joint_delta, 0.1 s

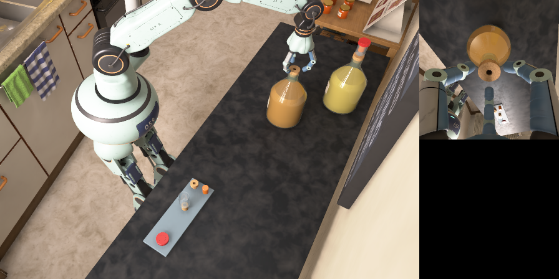R joints -34 47 61 -3 68 91, 534 361 1032, 1 0 -100, 57 -82 0, 53, tips 0 -35 147, 30 17 146, -30 17 146. Torso joints 317. Base. Camera 705 -703 1945, -27 54 -80, 90 44 0

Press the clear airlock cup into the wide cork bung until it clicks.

R517443577500474484483t500507499i493496498m507496498 B500500500
